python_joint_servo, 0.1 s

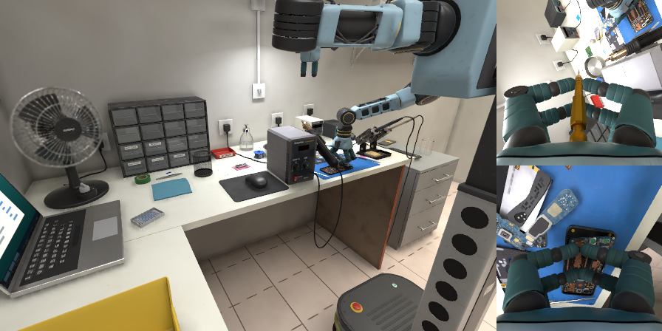R joints 47 7 -83 64 50 -73 -131, 436 -1 764, 0 0 -100, -98 -21 0, 0, tips 19 -8 108, 19 9 109, -19 6 107, -19 -5 107. L joints 83 84 -71 135 -93 56 -164, 459 200 1170, 55 -42 -72, -57 43 -69, 4, tips 19 10 109, 19 -11 109, -19 -5 108, -19 6 107. Torso joints 786. Base. Camera -335 847 1214, 83 -41 -39, -45 -89 -2
right.servo_j([0.822, 0.115, -1.445, 1.113, 0.877, -1.281, -2.295])
right.gripper.move(0.000)
right.move_thumb(0.019, -0.008, 0.108)
right.move_index(0.019, 0.009, 0.109)
right.move_middle(-0.019, 0.006, 0.107)
right.move_ring(-0.019, -0.005, 0.107)
left.servo_j([1.448, 1.472, -1.234, 2.355, -1.630, 0.986, -2.854])
left.gripper.move(0.004)
left.move_thumb(0.019, 0.010, 0.109)
left.move_index(0.019, -0.011, 0.109)
left.move_middle(-0.019, -0.005, 0.108)
left.move_ring(-0.019, 0.006, 0.107)
torso.move(0.786)
base.move(0.000, 0.000, 0.000)

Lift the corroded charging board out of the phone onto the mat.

right.servo_j([0.831, 0.126, -1.440, 1.144, 0.881, -1.303, -2.284])
right.move_thumb(0.019, -0.002, 0.105)
right.move_index(0.019, 0.000, 0.102)
right.move_middle(-0.019, 0.000, 0.103)
right.move_ring(-0.019, 0.000, 0.103)
left.gripper.move(0.000)
left.move_thumb(0.019, 0.004, 0.105)
left.move_index(0.019, -0.003, 0.104)
left.move_middle(-0.019, 0.000, 0.104)
left.move_ring(-0.019, 0.000, 0.104)
